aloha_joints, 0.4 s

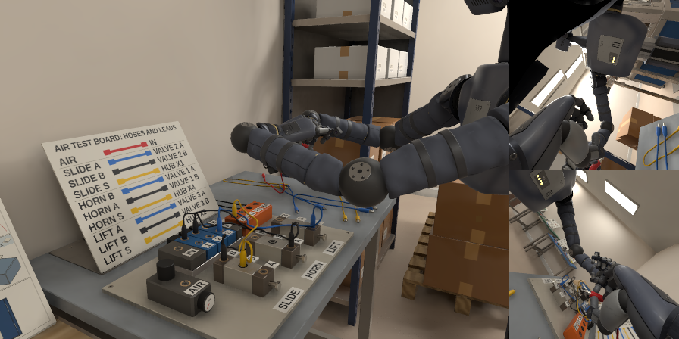R joints 38 50 -30 92 136 -73 -88, 499 -166 1020, 15 72 -67, -24 69 69, 0, tips 17 38 106, 18 59 108, 7 45 63, -10 43 56, -22 42 51. L joints 64 3 -46 52 136 -109 -112, 469 -64 1054, -42 -75 -52, 77 2 -64, 12, tips 17 -28 106, 17 -67 108, 6 -43 74, -10 -40 66, -22 -39 60. Torso joints 677. Base. Camera 448 938 1251, 18 -95 -25, -98 -19 0
[1.122, 0.057, -0.809, 0.910, 2.368, -1.908, -1.954, 0.13, 0.017, -0.028, 0.106, 0.017, -0.067, 0.108, 0.006, -0.043, 0.074, -0.010, -0.040, 0.066, -0.022, -0.039, 0.060, 0.669, 0.868, -0.521, 1.606, 2.380, -1.273, -1.535, 0.00, 0.017, 0.038, 0.106, 0.018, 0.059, 0.108, 0.007, 0.045, 0.063, -0.010, 0.043, 0.056, -0.022, 0.042, 0.051, 0.677, 0.000, 0.000, 0.000]

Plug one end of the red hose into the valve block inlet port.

[1.122, 0.057, -0.809, 0.910, 2.368, -1.908, -1.954, 0.13, 0.017, -0.028, 0.106, 0.017, -0.067, 0.108, 0.006, -0.043, 0.074, -0.010, -0.040, 0.066, -0.021, -0.039, 0.060, 0.679, 0.731, -0.497, 1.516, 2.462, -1.478, -1.726, 0.00, 0.020, 0.057, 0.093, 0.022, 0.039, 0.095, 0.007, 0.044, 0.063, -0.010, 0.043, 0.055, -0.021, 0.041, 0.051, 0.677, 0.000, 0.000, 0.000]
